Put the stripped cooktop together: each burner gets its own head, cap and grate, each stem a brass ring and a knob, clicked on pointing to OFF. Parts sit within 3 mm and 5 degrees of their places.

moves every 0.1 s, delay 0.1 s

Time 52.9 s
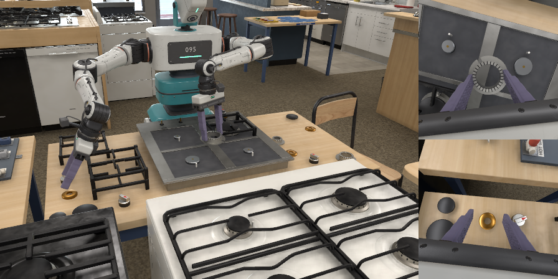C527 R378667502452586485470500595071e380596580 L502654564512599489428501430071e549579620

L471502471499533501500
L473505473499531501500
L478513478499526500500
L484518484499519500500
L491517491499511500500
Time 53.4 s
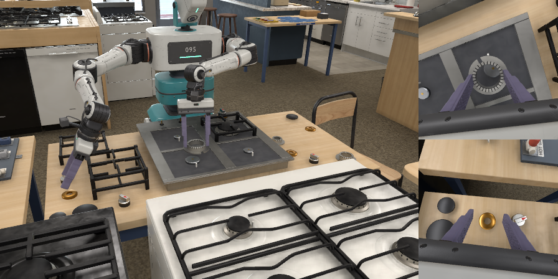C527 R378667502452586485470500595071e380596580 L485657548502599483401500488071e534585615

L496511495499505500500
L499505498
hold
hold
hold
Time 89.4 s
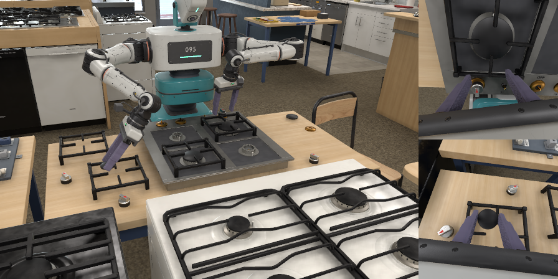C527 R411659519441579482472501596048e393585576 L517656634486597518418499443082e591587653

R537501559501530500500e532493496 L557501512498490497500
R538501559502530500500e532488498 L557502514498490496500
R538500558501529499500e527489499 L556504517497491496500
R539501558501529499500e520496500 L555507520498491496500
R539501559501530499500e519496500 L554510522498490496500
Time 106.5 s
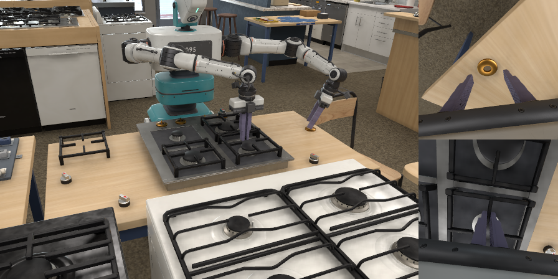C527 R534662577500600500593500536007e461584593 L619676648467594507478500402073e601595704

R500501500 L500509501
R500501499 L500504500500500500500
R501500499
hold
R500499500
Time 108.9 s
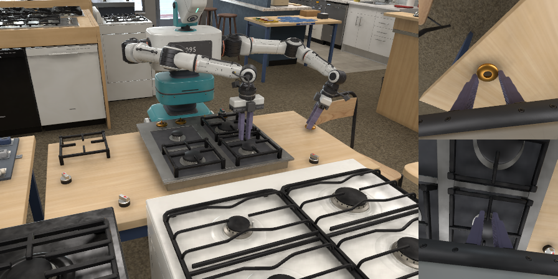C527 R534660577500600500593500536018e461584593 L618677648467594508478500402048e601596703

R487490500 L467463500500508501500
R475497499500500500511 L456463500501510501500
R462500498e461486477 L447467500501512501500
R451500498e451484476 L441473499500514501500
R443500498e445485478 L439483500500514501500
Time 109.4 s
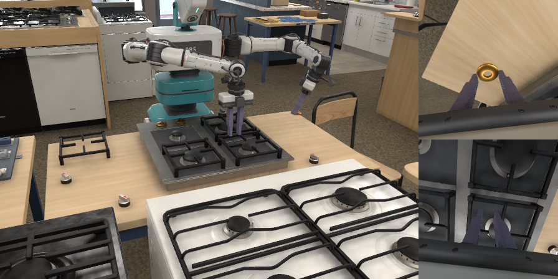C527 R521657576500600499593500536029e449578585 L596658648469594513461500408050e600592711

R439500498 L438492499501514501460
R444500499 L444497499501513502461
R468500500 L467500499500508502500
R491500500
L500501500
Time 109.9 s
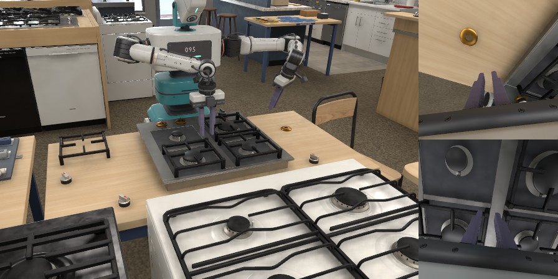C527 R496656575501600499593499536029e422573577 L571654648473594520442500418007e600592709

hold
hold
L506504500500500500540
L515511501500499500540
L527520501500498500540
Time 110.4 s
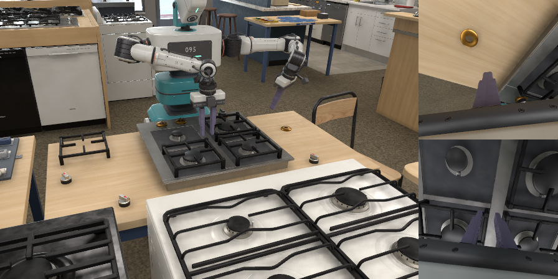C527 R496656576500600500593500536029e423573577 L573656648472594519443500418000e600592709

L536528501500497500540
L534531501500497500540
L527530501500498499535
L516522500
L507514500
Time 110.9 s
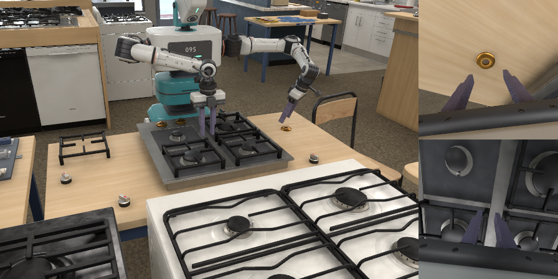C527 R496657576500600500593500536029e423573577 L589671648471594519447500415071e600594709

hold
L500501500
hold
L500500500
L500501500
L500503500
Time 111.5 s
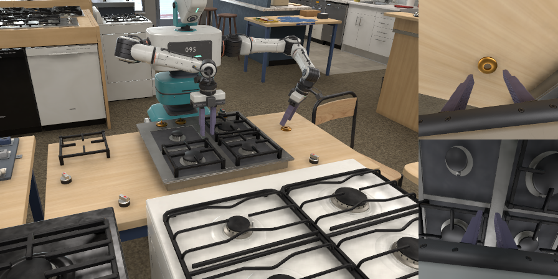C527 R496656576500600500593500536029e423573577 L590673648471594518446500416071e600594709

L500507499
L500513499
L500517500
L500514500
L500509500
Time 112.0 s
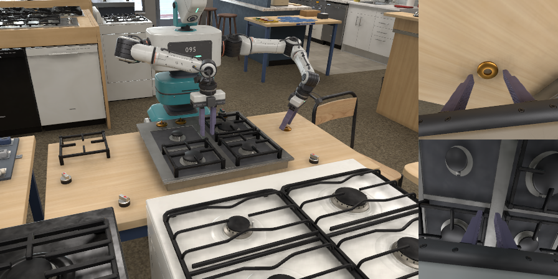C527 R496657576500600500593500536029e423573577 L590679648471594519446500416071e601595707

L500505500
hold
hold
L500500500500500500460
L500500500500500500460
L500500500500500500460
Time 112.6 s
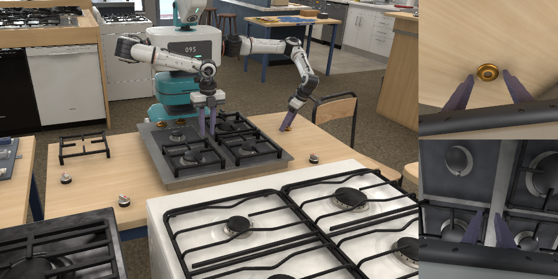C527 R496657576500600500593500536029e423573577 L590681648471594518446500416071e601596707

L500500500500500500460
L500500500500500500490
L500500500500500500490
R496500500 L500498500500500500490
R490500500 L500493500
R479500499 L496485500500501500500
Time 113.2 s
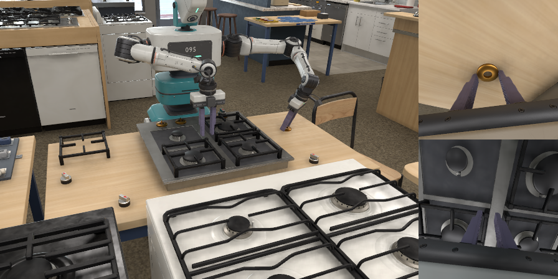C527 R496657576500600500593500536029e422573577 L590681648471594518446500416049e601596707

R466500499 L489476499500502500500
R452501498 L478468499500504500500
R442502498e444497504 L466463500500507500500
R437503498e439498509 L455463500500509500500
R436503498e438503514 L447467499501511501500
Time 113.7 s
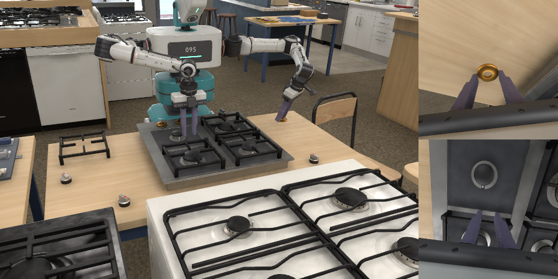C527 R475657575501600499593500536029e401572577 L581667648473594519441500419049e600594709

R435504498e438508519 L443475499501512501500
R435505497e439510525 L441485499501512501500
R436506498e442511531 L440492499501512501500e503501463
R435507498 L441497498500512501500e501502453
R435507497 L441500498500512501500e499504448
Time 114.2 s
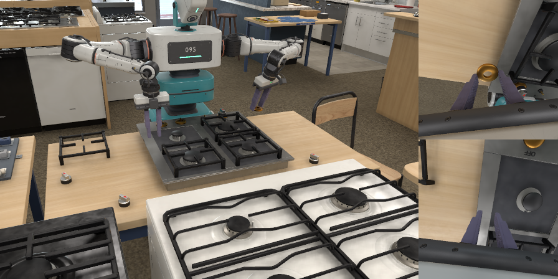C527 R439659574501600499593499536029e367576590 L550655647479594526425501434049e602594695

R435506497 L440501499500512501500e493506440
R435506498 L441500499500511501500e485504434
R435506498 L441500498500511501500
R435506497 L442500498500512501500
R435505497 L443500498500512501500
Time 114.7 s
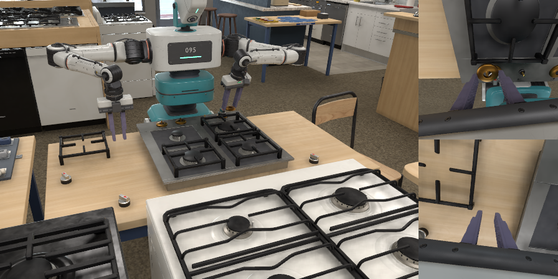C527 R404663573501600500593499536029e342590616 L518655647485594530412501453049e595596661

R438505497 L449503498500509502500
R445504497 L460508499500507501500
R459502498 L473514499500505501500
R473501498 L484520498500503501500
R485500499 L493520499e495509497
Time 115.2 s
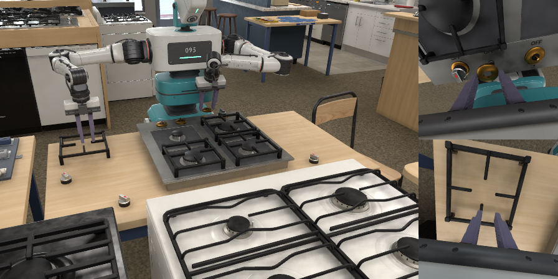C527 R374665572501600500593499536029e335600637 L494658647490594532405501469049e575600634

Re500501501 L498514500
R499500499 L500508500
hold
hold
hold
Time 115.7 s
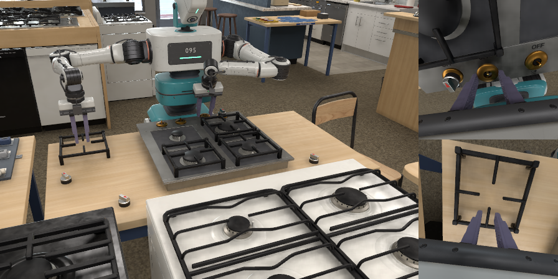C527 R370665572500600500593500536029e335601638 L492665646490594532405500469049e574603633

R501504500501500500500 L500503501
R501510500 L500505501
R501517500501501500500 L500506501
R500520501 L500505500
R500517500 L500504500
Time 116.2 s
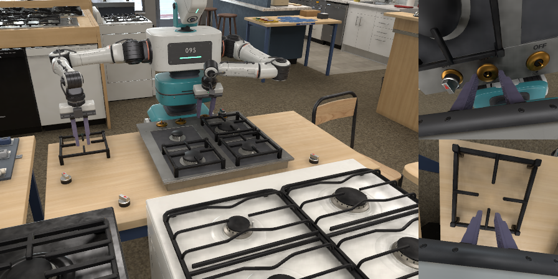C527 R371669572500600501594499535029e335600637 L492667647490594532405500469049e574605633

R500512500 L500504500
R500506500 L500503500
L500502500
hold
hold
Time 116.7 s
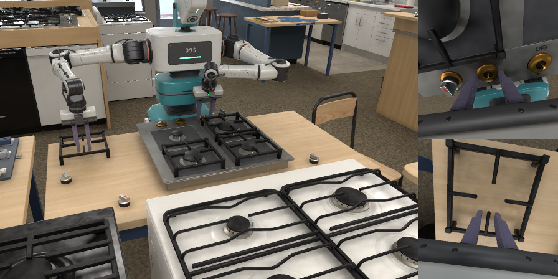C527 R371675572500600501594500535029e335600637 L492668647490594532405500469049e574606634

R500500500500500500470 L500501500500500500513
hold
hold
hold
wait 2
R500497500 L501497500
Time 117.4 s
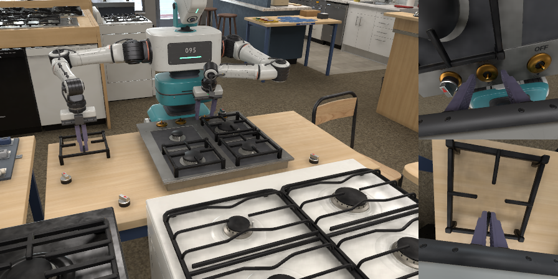C527 R371675572500600501594500535007e335600637 L492668647489594532405500469062e574606634

R501492500e500503502 L501491501
R505480500e501504499 L502482500
R511467501 L504473498499500500500
R522463503 L510473493498499499500
R534463505 L520482486496498498500
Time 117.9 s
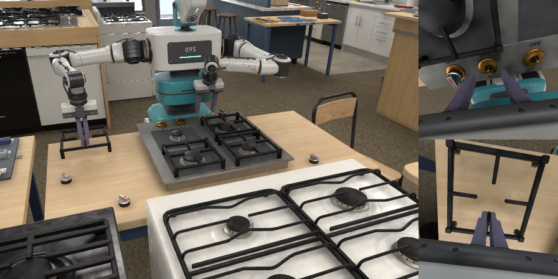C527 R374666572500600500594499535007e335601637 L493659646490594531405500469062e574601634

R543472506 L532491478493497498472
R549484507 L543498470491496497500
R551493507501499500500 L550501465490495496500
R550497507 L553501462489495496500e527491537
R550498507 L555500462489495495500e522492535
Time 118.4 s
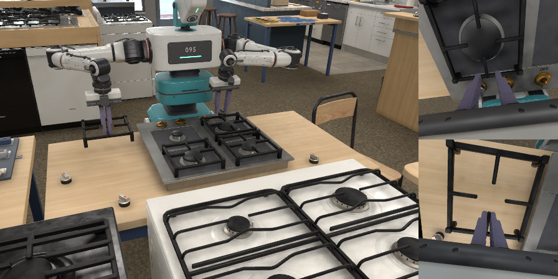C527 R399657575500600500594500535007e339593623 L514656631493598516407499462034e587595646

R550498507e524476459 L555501462489494494500e518495530
R551498508e530474458 L554501461489494494500e514496528
R551498507e536477458 L554500461489495494500
R551498507e538479461 L555500462489495494500
R551498506e544481463 L555500462489494494500
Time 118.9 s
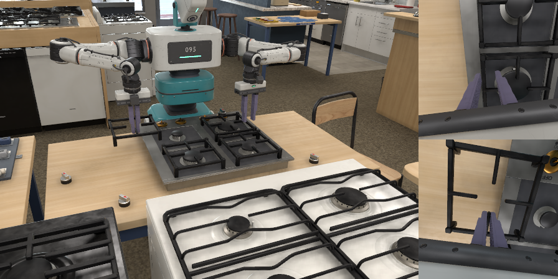C527 R426657579500600500594500535007e353581601 L544656609502600496412500453034e596592663

R551497507e547485466 L555500462489494493500
R551497507e549487470 L555501462489495493500
R551498507502499499500e550489475 L555505461489495493500
R550498506e551492479 L555509462489494493500
R545499505e545495484 L555512462489494492500
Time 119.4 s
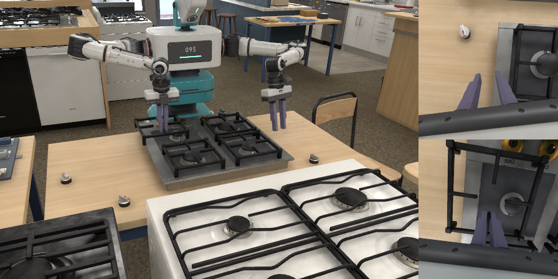C527 R454657583500600501593500536007e378573584 L575657588515596478417500444034e599593670

R536502504e537498489 L554514461489495492500
R524505503e526502493 L550516464490495493500
R513506502e514504496 L544515469491496494500
R505504501e506504498 L532513476493497495500
Re502501500 L520509484495498496500
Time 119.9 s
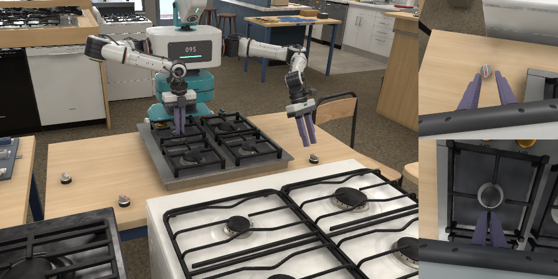C527 R468660584500600501593499536007e396572578 L603665570529589464423500436034e598597668

L510505490
hold
R500497500502500501500
hold
hold
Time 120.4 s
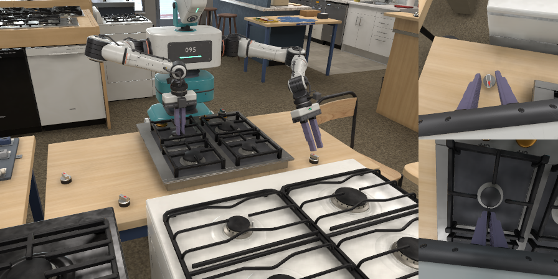C527 R468661584500600502593499536007e396573578 L607667566532587462424500435034e597599666

R499500500 L500504501
R499502500 L500509502500501500500
R499502500 L500516502
R500500501 L500520501
R500500501 L500516500
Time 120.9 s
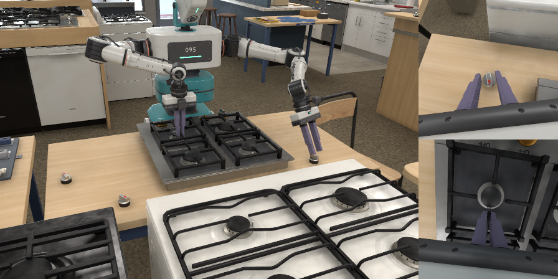C527 R468662584500600501593499536007e396574577 L607672567532587462423500436034e597600666

R500501501 L500510500
R499502500 L499505500
R500501500
R500500501 L500500500
R500500501
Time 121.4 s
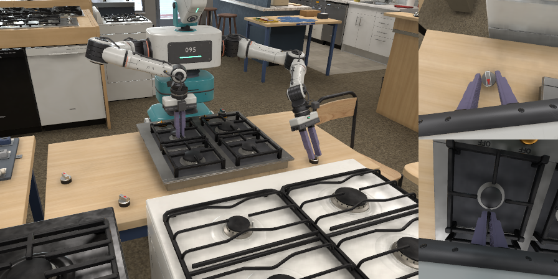C527 R468664584500600501593500536007e397575577 L607676567532587462423500436034e597602666

hold
hold
R500497500
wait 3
R500500500500500500511 L500500500500500500466
hold
hold
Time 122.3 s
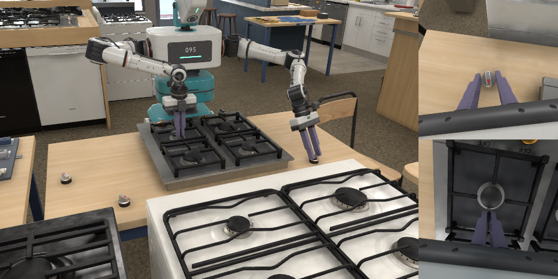C527 R468664584500600501593500536007e397575577 L607676567532587462423500436034e597602666

L500500500
hold
hold
hold
hold
R500498501 L500498500
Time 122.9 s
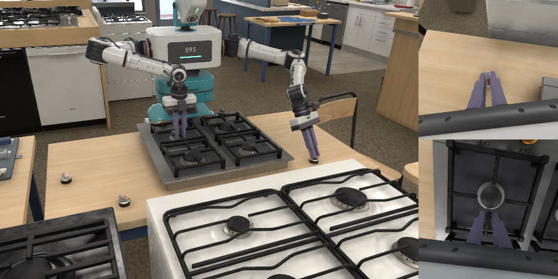C527 R468664584500600502593499536018e396575577 L607676567532587462423500436011e597602665

R500493501 L499492501500499500500
R500488501 L497482503499497500500
R498484500 L490470508499492500500
R495484497 L482461515500485500500
R486490491499498500500 L471457522501478500500
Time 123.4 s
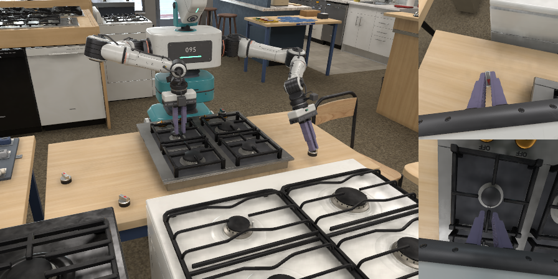C527 R468658584500600501593499536018e395573578 L604666570535586464429499430011e597600667

R475497485499497500515 L463460527501472500500
R463500478498496499500e461503512 L458471532501468500500
R454500472498494499500e452505518 L456482534501466500500e485493471
R448500468497493499500e451510522 L454492536501465500500e483489467
R446502467497494500500e453511525 L453498536501465500500e482484466
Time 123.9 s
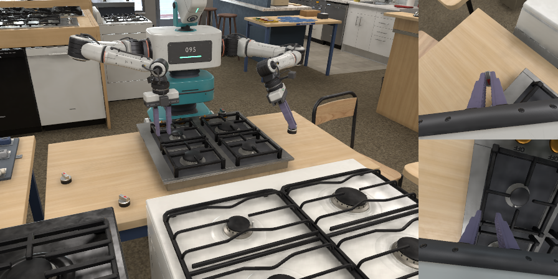C527 R449656573502600499590499543033e378574583 L582650586548587487477499403011e594594658

R445503467497494499500 L452500536501465500500
R445505467497493499500 L452501536501465501500e478479472
R446506467497493500500 L451501536501465501500e478469475
R446508467497494500500 L451499536501464500500e477471478
R446510467498494499500 L450500536501464501500e478475482
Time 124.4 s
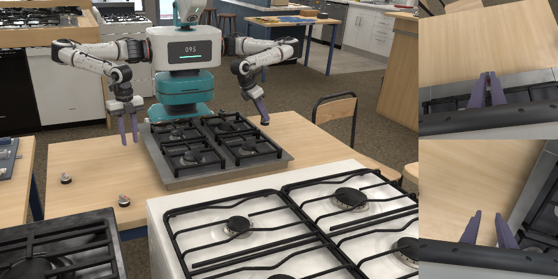C527 R419659555505600494584499554033e355581598 L557650605546587519540499409011e583584642

R445510466497493499500 L449500535501464501500e481475487
R445510467497493499500 L448500535501465501500e481474490
R446510467497493499500 L448500534500465501500e485481493
R447510467497493499500 L447500533500464501500e492492496
R449509468497494499500 L447501533501464501500e497499498
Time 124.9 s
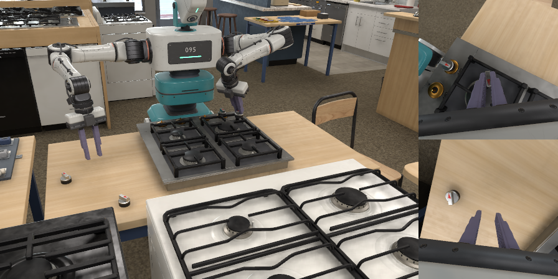C527 R392664539509599491578499563033e347587608 L532650622528587541584499446011e573571635

R456507472497495499500 L447500532501465501500e502503500
R465505478498495500500 L447500531500465501500e504505501
R477503485498497500500 L449500530500466501500e503502502
R488502491499498500500 L454503526501469501500e502500502
R495501496 L463508520501475501500e501501500
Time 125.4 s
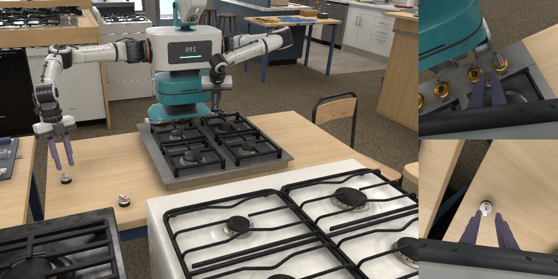C527 R369668525512599489571499570033e348588606 L502650641495587549599499513011e573571635

L474512514501482501500
L484512508500490501500
L493509503500495501500
L497504501
hold
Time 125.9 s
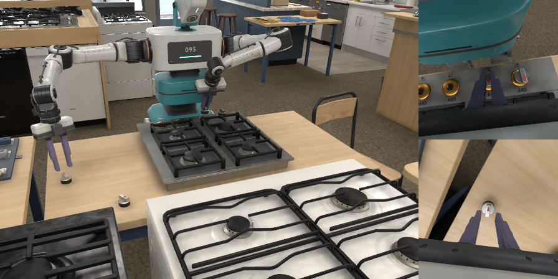C527 R369668525512599489571500571033e349588605 L492656646482586547593499536011e572573634

L500500500
hold
R501501499 L500501499
R501505498 L500503498
R501510498 L500505498
R501517499 L500505499
R501519500 L500505500499500500500
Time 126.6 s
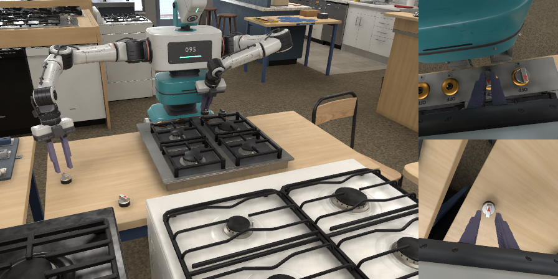C527 R369670524512599489571500571033e349588604 L492657646482586547593500536011e572574634

R501515500 L500505500
R500509500499500500500 L500504500
L500504500
L500504500
R500500500
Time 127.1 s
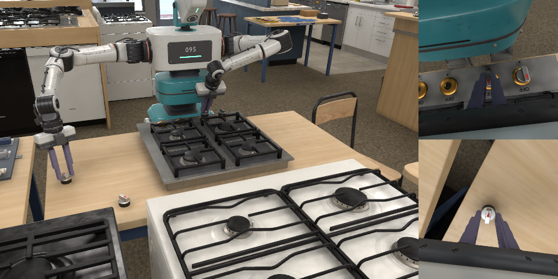C527 R369677524512599488571500571033e350590603 L492659646482587546593500536011e572575633

hold
hold
L500504500
L500508500
L500511500
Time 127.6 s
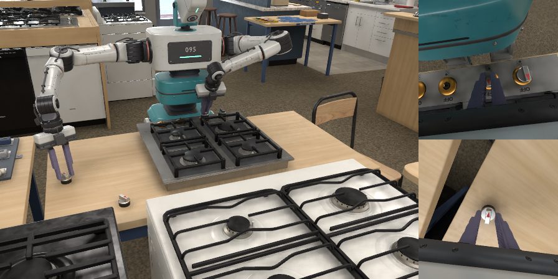C527 R369677524512599488571500571033e350590603 L492661646482587547593500536011e572576633

L500515500
L500515500
L500514500
L500510500
L500505500
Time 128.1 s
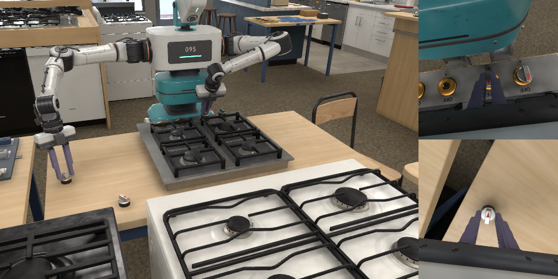C527 R369677524512599488571500571033e350590603 L492661646482586547593500536011e572577633

L500501500
L500498500
hold
hold
L500500500500500500500
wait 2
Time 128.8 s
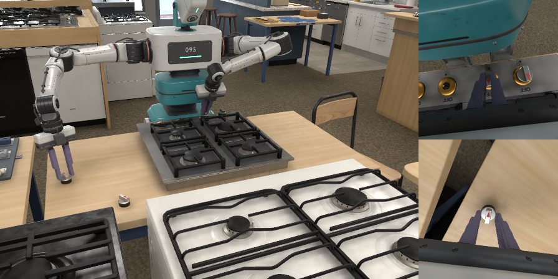C527 R369677524512599488571500571033e350590604 L492661646482586547593500536011e572577633

hold
R500500500500500500466 L500500500500500500512
hold
hold
hold
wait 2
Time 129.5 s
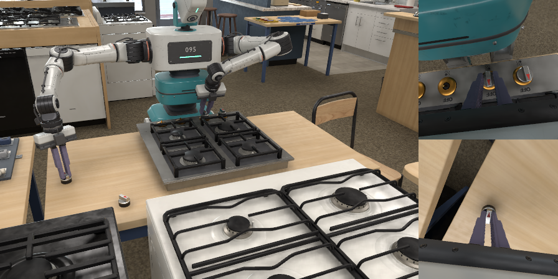C527 R369677524512599488571500571011e350590604 L492661646482586547593500536023e572577633

R501498500 L500498500
R501493501500499500500 L500491500
R504483504500497500500 L502482499499500500500
R510471511500492500500 L507471498
R517462520500486500500 L516467497498500499500
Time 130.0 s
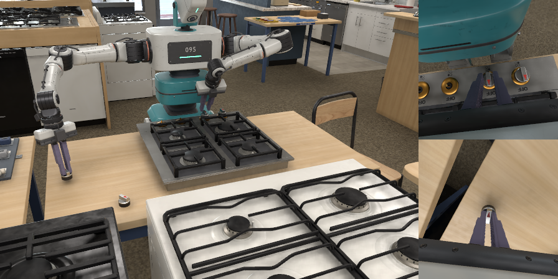C527 R371672525512599488568500573011e349589605 L493656646482587546593500536023e573574634

R526458530501479500500 L528470495496500498500
R534461539501473500500 L541479493494500497500
R539471545501469500500 L552490491492500497500e530492544
R541482547501467500500 L559497490491500496540
R542492548501467500500 L562500489491500496540
